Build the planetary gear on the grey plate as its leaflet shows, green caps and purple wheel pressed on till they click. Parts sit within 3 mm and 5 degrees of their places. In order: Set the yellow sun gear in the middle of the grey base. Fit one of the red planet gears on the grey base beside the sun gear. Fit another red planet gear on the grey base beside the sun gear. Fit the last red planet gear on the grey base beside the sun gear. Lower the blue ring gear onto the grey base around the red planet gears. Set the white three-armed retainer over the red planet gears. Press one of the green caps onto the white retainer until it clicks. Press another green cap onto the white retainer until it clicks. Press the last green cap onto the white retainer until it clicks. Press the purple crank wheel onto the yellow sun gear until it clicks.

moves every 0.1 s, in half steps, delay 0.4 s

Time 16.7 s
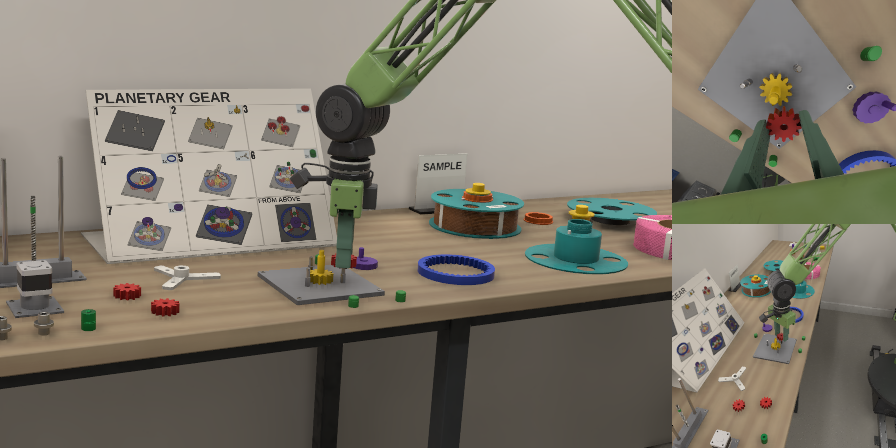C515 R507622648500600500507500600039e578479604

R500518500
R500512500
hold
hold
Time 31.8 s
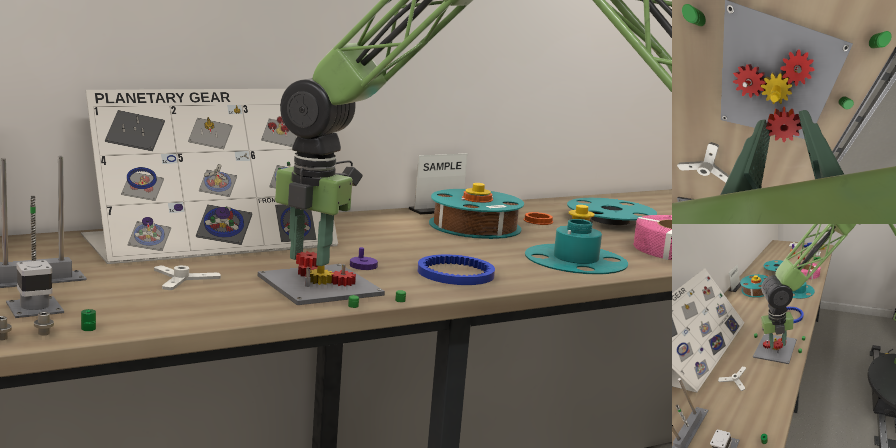C515 R493620641500600500584500446039e571482599

R500522500
R500522500
R500520500
R500520500
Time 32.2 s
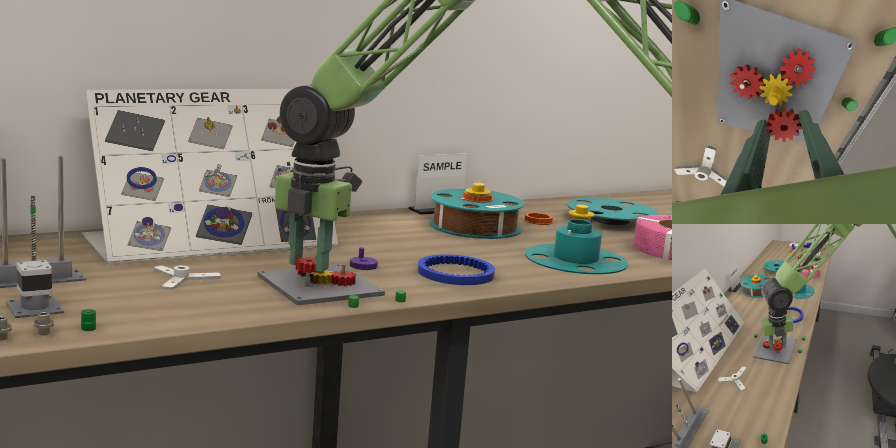C515 R493623641500600500584500445039e570483599

R500518500
R500510500
hold
R500502500
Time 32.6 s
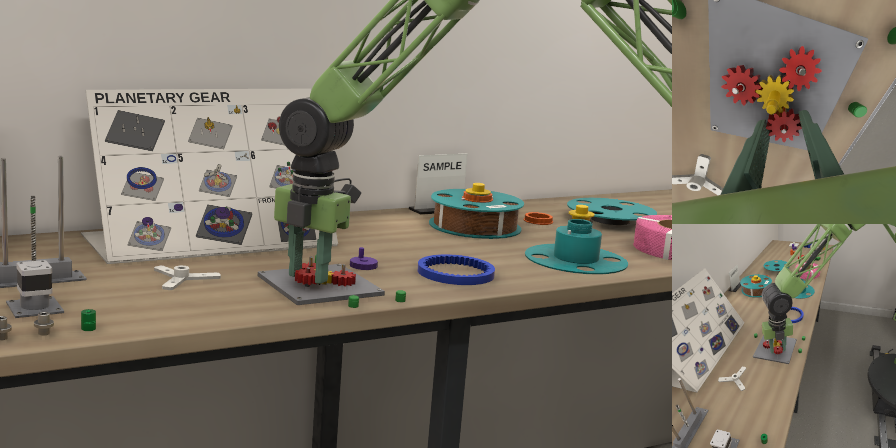C515 R493627641500600500584500445039e568485600

hold
R500502500500500500510
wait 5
R500496500
R500480500
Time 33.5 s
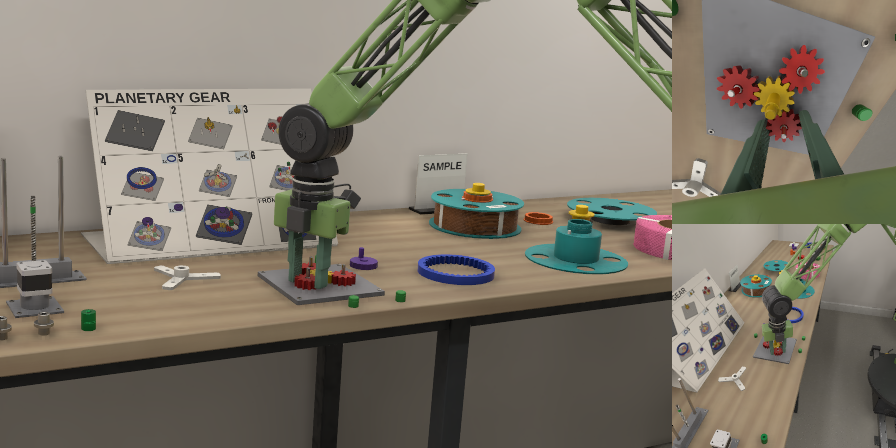C515 R493629641500600500584500445039e567487601

R500460500
R500438500
R500426500
R500422500
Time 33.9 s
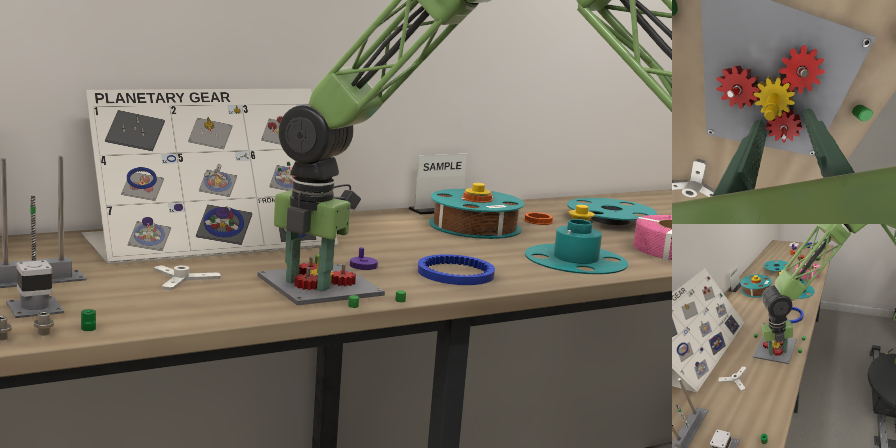C515 R493629641500600500584500445049e567487601

R500428500
R500448500
R500466500
R500486500
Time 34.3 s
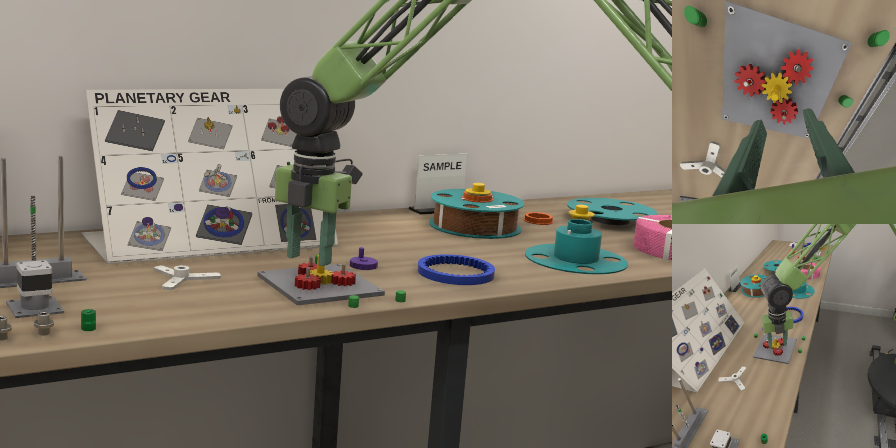C515 R493617641499600500584500445049e572481598

R500496500
hold
hold
B500500499
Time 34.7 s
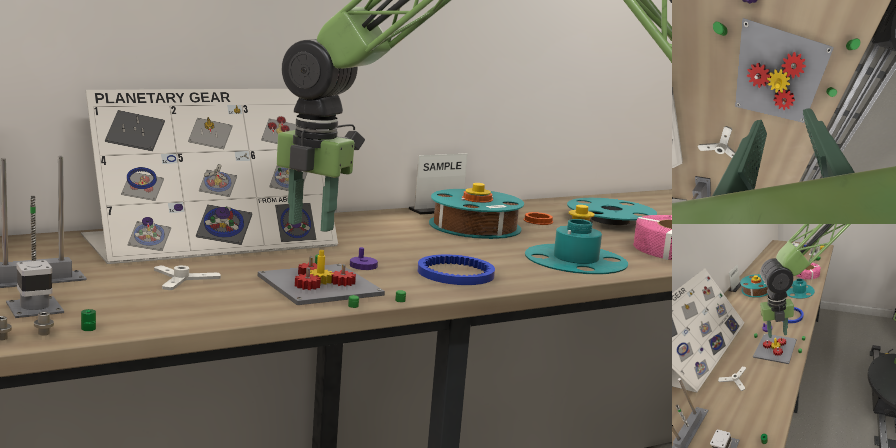C515 R493605641500600500584500445049e577476595

B500500489
B500500472
B500500456
B500500451
B500501457
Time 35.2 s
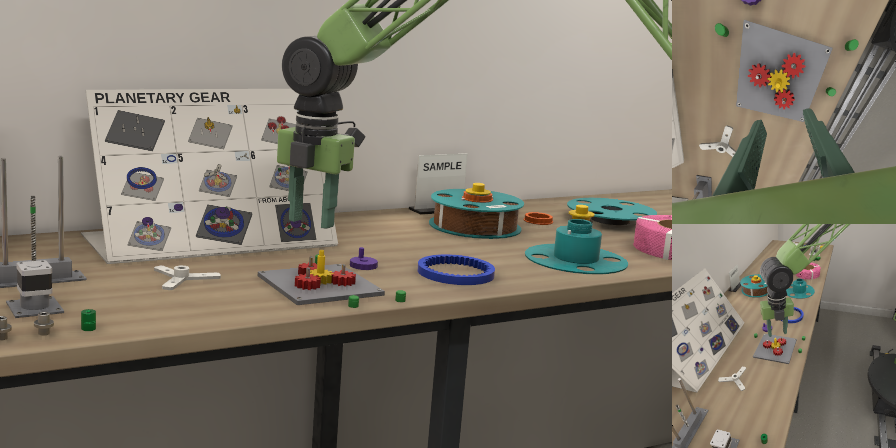C515 R494604642500600500584500445049e577476595

B500500473
hold
hold
hold
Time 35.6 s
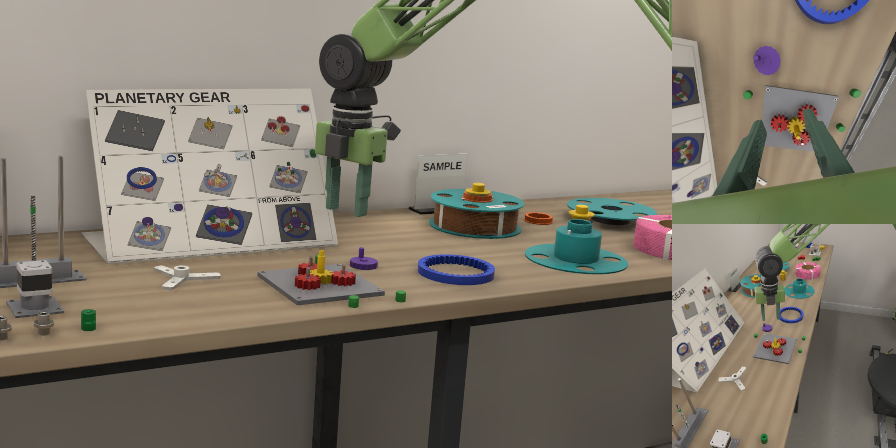C515 R509604666500600500576500435049e585476608

hold
hold
R511510502500492500480
R526520504500482500500
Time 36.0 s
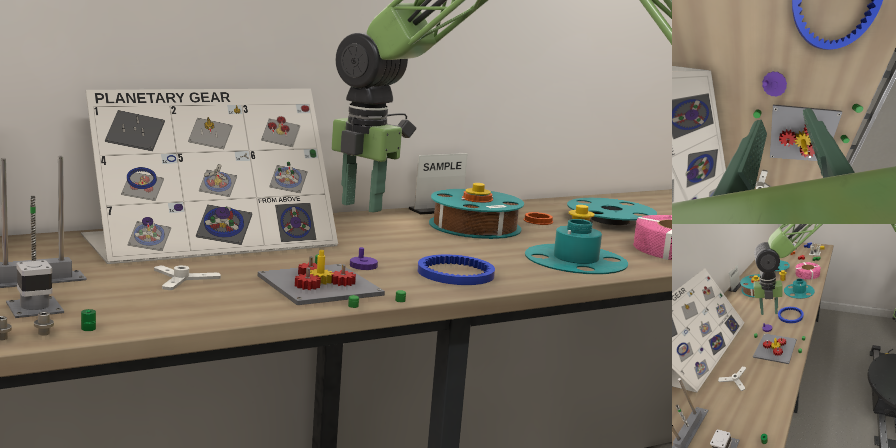C515 R513604672500600500574500433049e589476613

R539530508500472500500
R546534509500468500500
R550538510500466500500
R550538510500464500500
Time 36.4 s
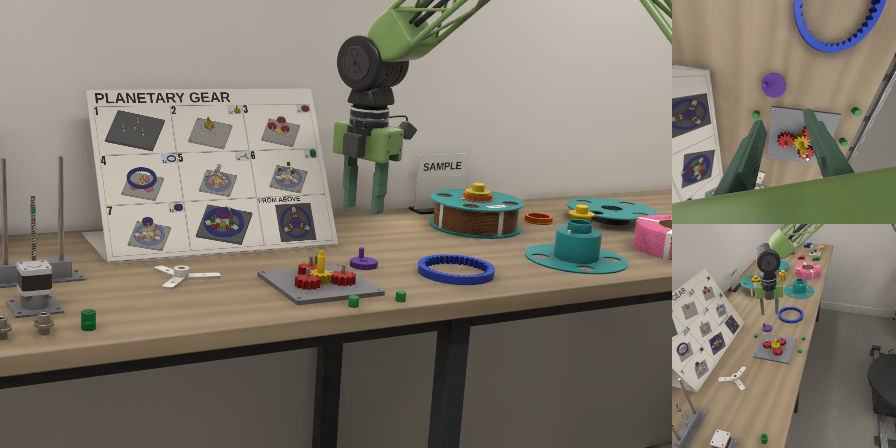C515 R515606672500600500577500436046e589476613

R550540510500464500500
R550540510500466500500
R549538508501466499500
R546536509501466499500
